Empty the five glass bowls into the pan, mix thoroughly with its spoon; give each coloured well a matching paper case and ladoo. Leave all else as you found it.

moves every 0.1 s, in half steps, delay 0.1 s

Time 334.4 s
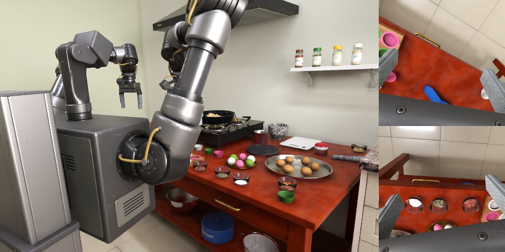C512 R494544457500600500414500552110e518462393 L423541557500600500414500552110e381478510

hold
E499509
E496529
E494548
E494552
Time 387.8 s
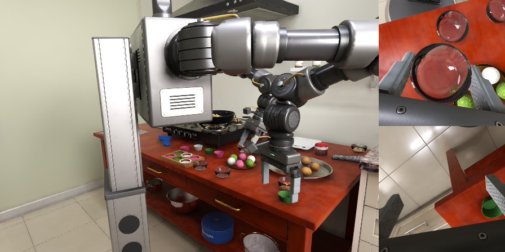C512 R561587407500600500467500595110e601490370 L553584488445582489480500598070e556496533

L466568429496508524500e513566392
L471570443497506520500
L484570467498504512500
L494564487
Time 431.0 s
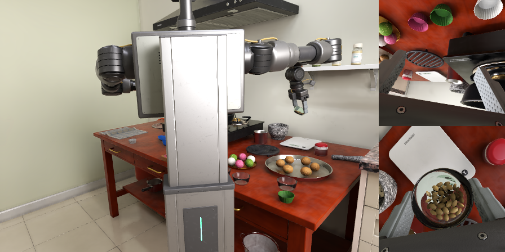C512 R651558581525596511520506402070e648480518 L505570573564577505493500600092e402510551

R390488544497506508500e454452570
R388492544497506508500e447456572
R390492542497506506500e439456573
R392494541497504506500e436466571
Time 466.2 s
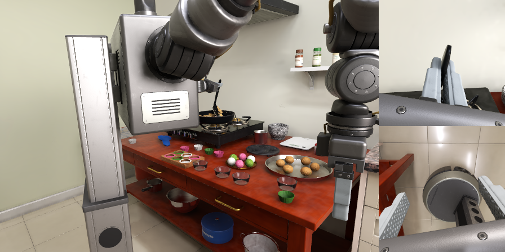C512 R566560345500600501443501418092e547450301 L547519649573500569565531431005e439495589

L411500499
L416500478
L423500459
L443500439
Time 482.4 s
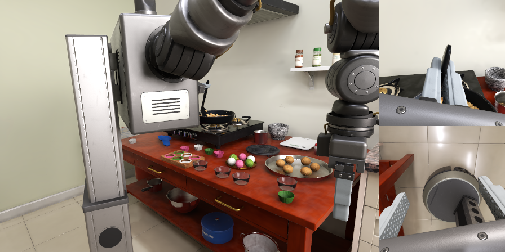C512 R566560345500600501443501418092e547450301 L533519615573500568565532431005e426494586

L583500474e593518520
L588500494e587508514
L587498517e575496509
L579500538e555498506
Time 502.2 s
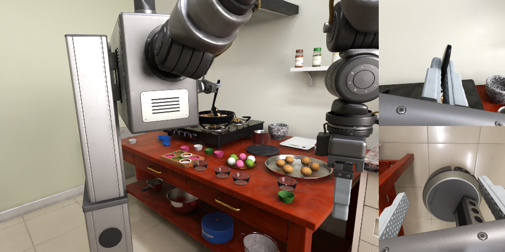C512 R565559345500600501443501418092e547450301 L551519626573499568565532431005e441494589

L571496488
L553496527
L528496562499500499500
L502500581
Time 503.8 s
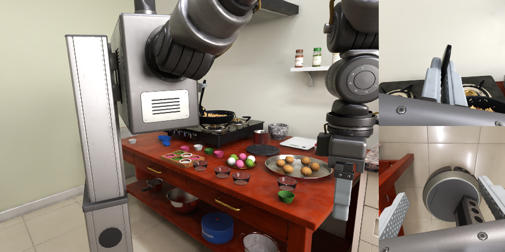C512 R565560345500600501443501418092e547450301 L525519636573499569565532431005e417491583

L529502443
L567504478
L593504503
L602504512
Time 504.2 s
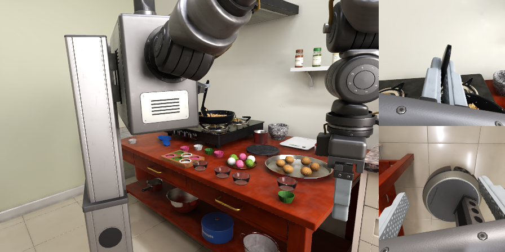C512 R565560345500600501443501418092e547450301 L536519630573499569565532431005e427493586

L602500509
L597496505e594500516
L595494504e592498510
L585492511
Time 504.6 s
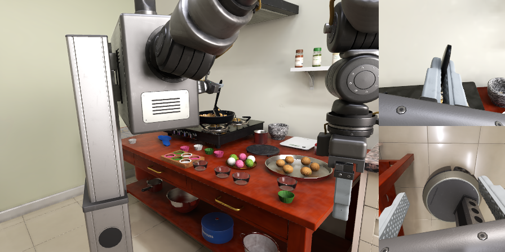C512 R565559345500600501443501418092e547450301 L557519632573499569565532431005e446494589

L540498537
L492498565
L451498573
L430498563
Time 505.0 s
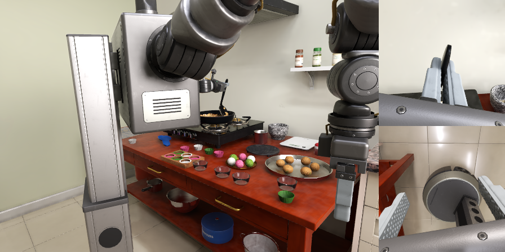C512 R566560345500600501443501418092e547450301 L559518642573500569565532431005e448494589

L419500548
L415500533
L413500510
L413500492
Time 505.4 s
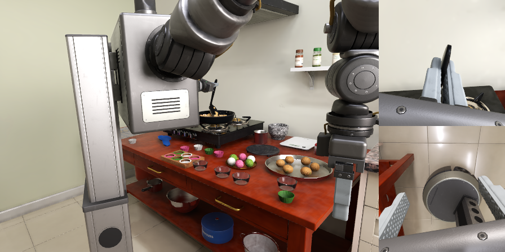C512 R566560345500600501443501418092e547450301 L541518650573500569565532431005e434493588

L416500472
L428498452
L447500432
L470500418
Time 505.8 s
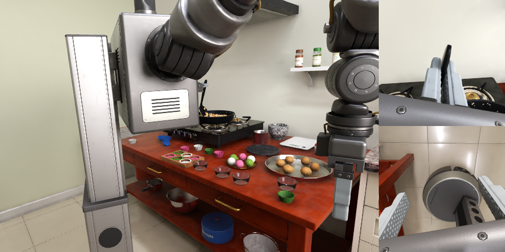C512 R565559345500600501443501418092e547450301 L526518640573499569565532431005e419491584

L491502412
L511502413
L532502426
L548502449
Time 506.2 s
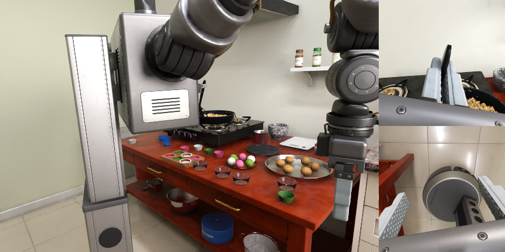C512 R565560345500600501443501418092e547450301 L527518623573500569565532431005e419491584

L564504498
L571504540
L562500554
L547500547
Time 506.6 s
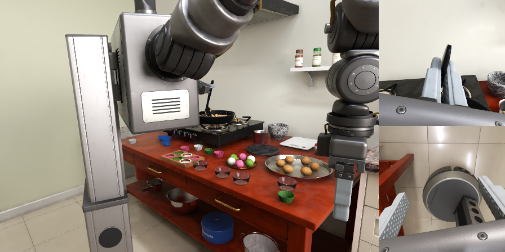C512 R566560345500600501443501418092e547450301 L540519627573499569565532431005e431493587

L525498526
hold
hold
hold
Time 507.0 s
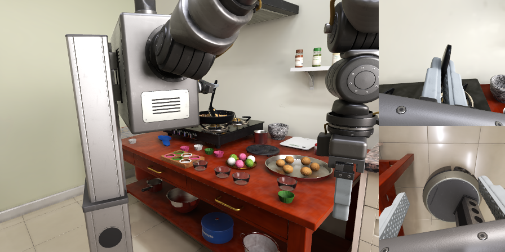C512 R566560345500600501443501418092e547450301 L543519631573500569565532431005e433494588

hold
hold
hold
L500500500
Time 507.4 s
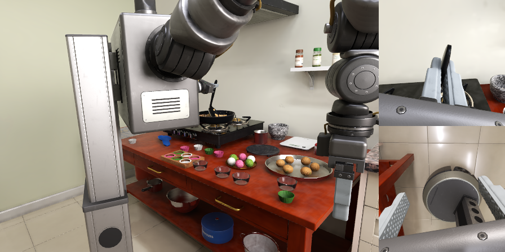C512 R566560345500600501443501418092e547450301 L544519631573500569565532431005e433494588

hold
hold
hold
hold
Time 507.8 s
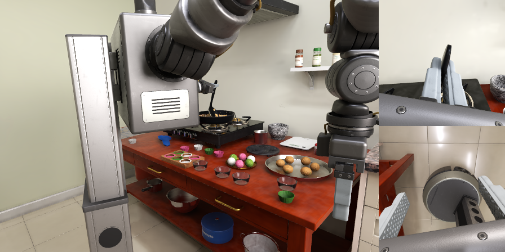C512 R566560345500600501443501418092e547450301 L544519631573500569565532431005e433494588

L519500512
L545500524
L569500539499500501500
L573500549
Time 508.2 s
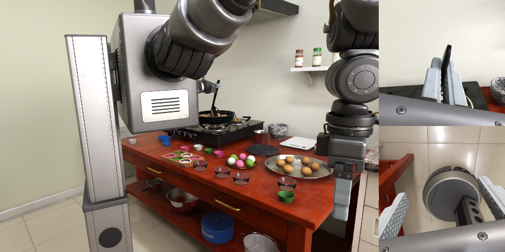C512 R565560345500600501443501418092e547450301 L552519635573500568565532431005e441495589

L539496556
L491496558
L445496552
L421498539
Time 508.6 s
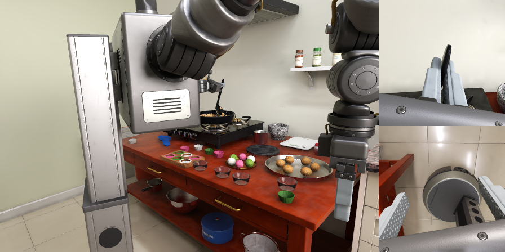C512 R566560345500600501443501418092e547450301 L553519647573500569565532431005e443495589

L410498521
L409500503
L414500482
L422500464
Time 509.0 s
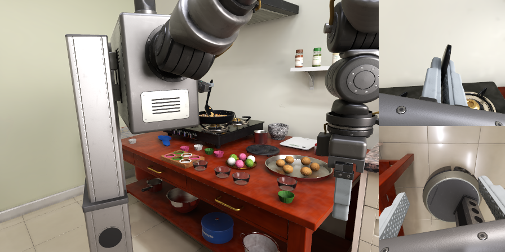C512 R566560345500600501443501418092e547450301 L534519648573500569565531431005e427492586

L440500441
L459500424500500500500
L482500413
L501500411
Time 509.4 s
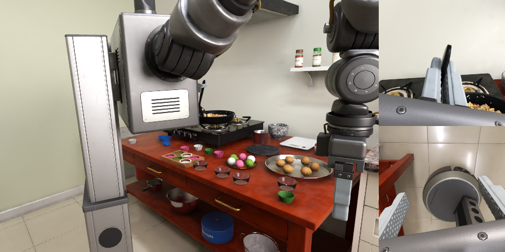C512 R565559345500600501443501418092e547450301 L524519634573500569565531431005e417490583

L521500412
L538500418
L556500428
L565500447
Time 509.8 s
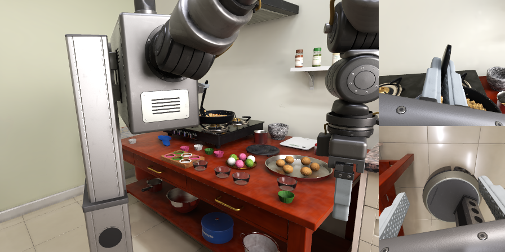C512 R565560345500600501443501418092e547450301 L531519617573501569565532431005e424493586

L558502498
L545504551
L533504585
L527502596e514488506
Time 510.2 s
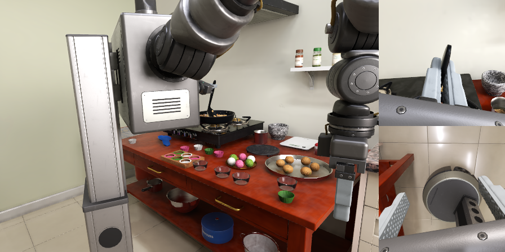C512 R566560345500600501443501418092e547450301 L542519623573500569565531431005e432495587

L529500596
L537496595
L531500589
L514498580
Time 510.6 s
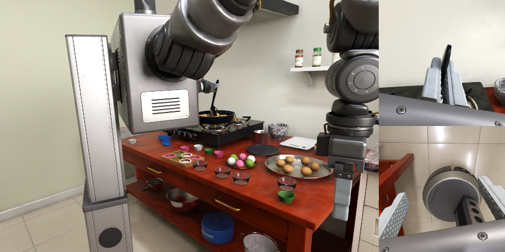C512 R566560345500600501443501418092e547450301 L549519642573500568565531431005e439494589

L471496554
L428498529
L407498503
L410498480
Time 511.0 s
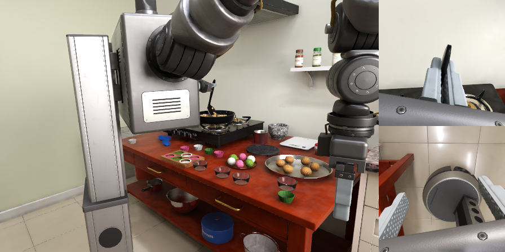C512 R566560345500600501443501418092e547450301 L538519649573500569565531431005e430493587

L426500457
L447500437
L466502422
L482500413
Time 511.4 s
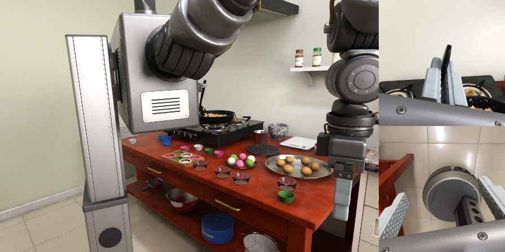C512 R566560345500600501443501418092e547450301 L525519637573500569565531431005e418490583

L503500410
L523498413
L545500419
L560502430
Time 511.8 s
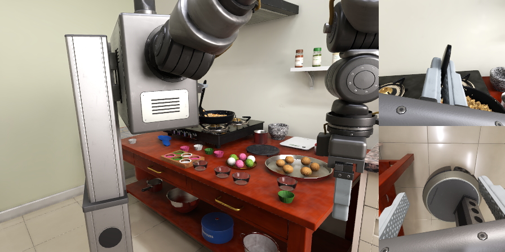C512 R565559345500600501443501418092e547450301 L529518619573500569565531431005e421492585

L572502449
L579500467e591520521
L574500497
L559500525
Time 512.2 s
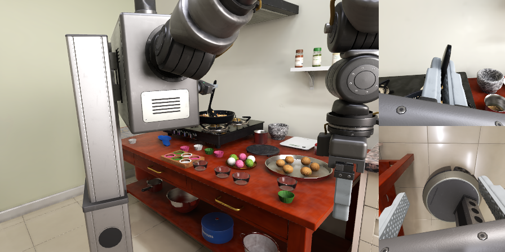C512 R566560345500600501443501418092e548450301 L544519612573500569565532431005e438496588

L522504559
L489502579
L472502578
L472500564
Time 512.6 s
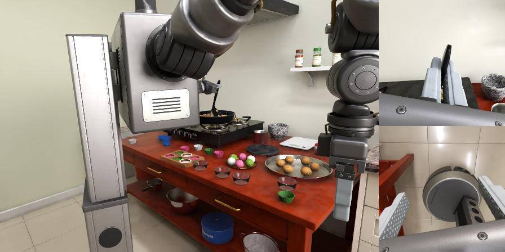C512 R566560345500600501443501418092e548450301 L545519626573500569565531431005e436494588

L483500538
hold
hold
L500498500
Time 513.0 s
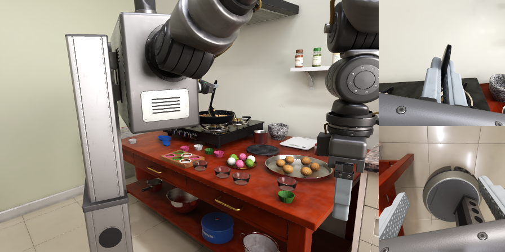C512 R566560345500600501443501418092e547450301 L544520631573500569565531431005e433493588

hold
hold
L500500500
hold
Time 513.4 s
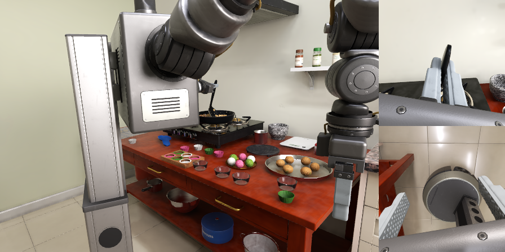C512 R566560345500600501443501418092e548450301 L543519631573500569565531431005e433493588

hold
hold
hold
hold
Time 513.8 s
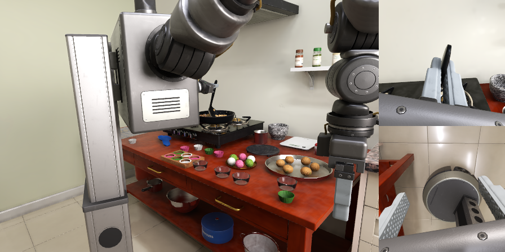C512 R566560345500600501443501418092e548450301 L543519631573500569565531431005e433493588

hold
hold
hold
hold
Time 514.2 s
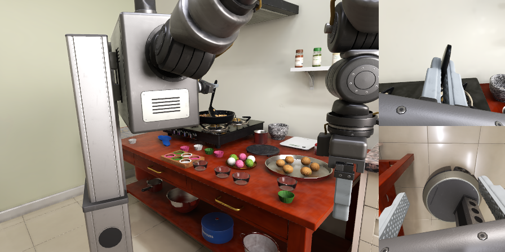C512 R566560345500600501443501418092e548450301 L544519631573500569565531431005e433493588

hold
L500498500
L500486500
L500470500
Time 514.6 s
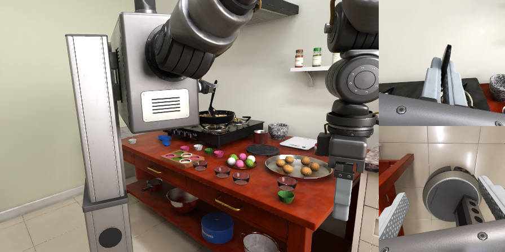C512 R566560345500600501443501418092e548450301 L544519631573500569565531431005e433493588

L499452499
L499442501497500500500
L492452515487496498500
L486474529477494499500
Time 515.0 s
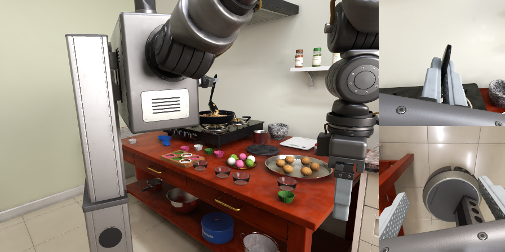C512 R566560345500600501443501418092e548450301 L543508632572502569566529430005e429490587

L482494542469492499500
L477508546463490499500
L476518545463490499500
L476520545465490500500
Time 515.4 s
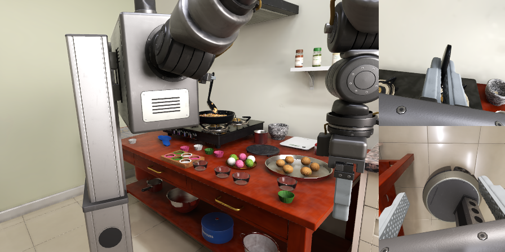C512 R566560345500600501443501418092e548450301 L539509641568518571571511430005e426488586

L476524542463490502500
L476526539462490500500
L475530537463490499500
L473534536465488500500
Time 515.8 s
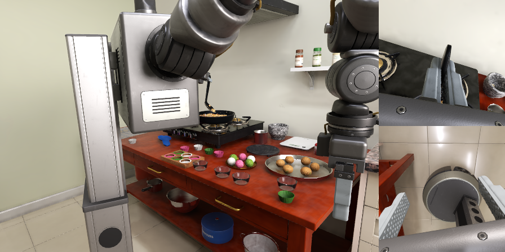C512 R566560345500600501443501418092e548450301 L534515650563537568575492435005e427487587

L473538533465490500500
L474540530463490499500
L471542527463490499500
L471544525465490500500
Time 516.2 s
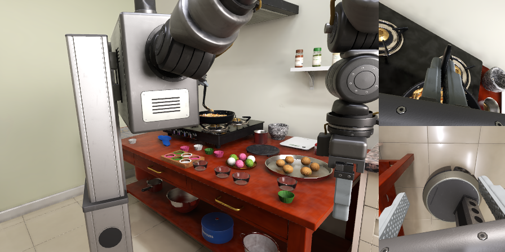C512 R566560345500600501443501418092e547450301 L528523656558554561580475445005e431487587

L470548520465490500500
L470550517466490499500
L468552516465490497500
L468554513463490499500
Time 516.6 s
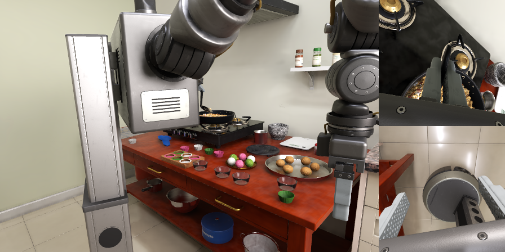C512 R566560345500600501443501418092e547450301 L521534660555568549583462459005e434487588

L469554510465490500500
L470556509465490500500e532498505
L477564502473492501500e527502502
L485566495483494499500
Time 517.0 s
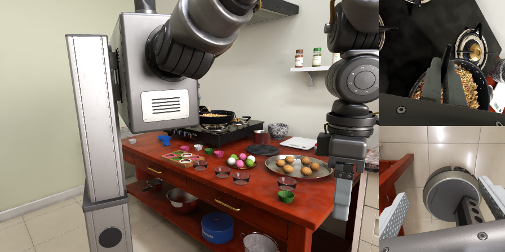C512 R566560345500600501443501418092e547450301 L516546662553577535585453475005e440487589

L492568488
L495556489497500500500
L497540491
L499526496499500499539
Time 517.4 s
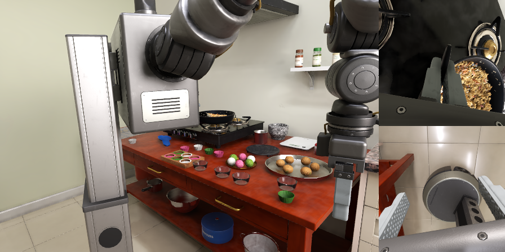C512 R565559345500600501443501418092e547450301 L514558660552579533585453478005e440490589

hold
hold
L500500500
hold
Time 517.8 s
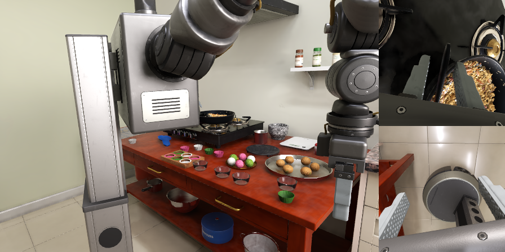C512 R566560345500600501443501418092e547450301 L514560660553578533585452478044e440491589

hold
hold
hold
hold
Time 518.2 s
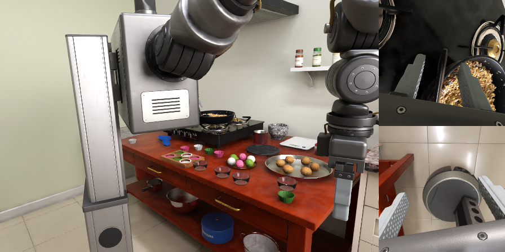C512 R566560345500600501443501418092e547450301 L514560660553579532585452478044e440491589

hold
hold
hold
hold
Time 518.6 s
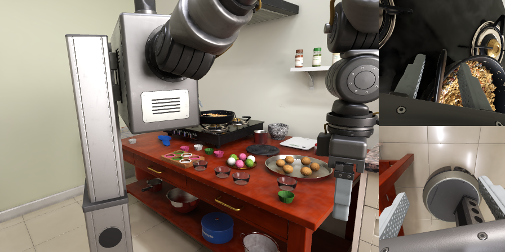C512 R566560345500600501443501418092e547450301 L514560660553579532585452478044e440491589

hold
hold
hold
hold
